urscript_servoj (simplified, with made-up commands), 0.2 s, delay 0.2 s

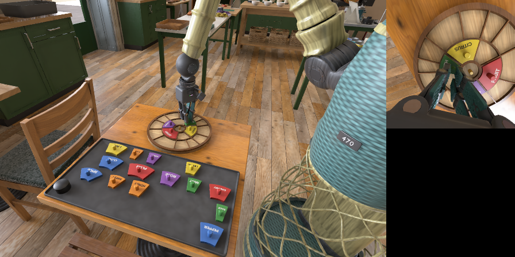R joints 154 25 -21 130 -38 -19 81, 492 -463 804, 0 0 -100, 97 26 0, 12. Torso joints 528. Base. Camera 742 229 1299, -30 -74 -61, -93 36 3
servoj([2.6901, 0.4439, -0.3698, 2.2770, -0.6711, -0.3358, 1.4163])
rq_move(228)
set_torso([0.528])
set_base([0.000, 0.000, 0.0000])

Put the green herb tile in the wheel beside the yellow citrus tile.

servoj([2.6615, 0.4410, -0.3681, 2.2750, -0.6717, -0.3090, 1.4192])
rq_move(254)
set_base([0.000, 0.000, 0.0003])
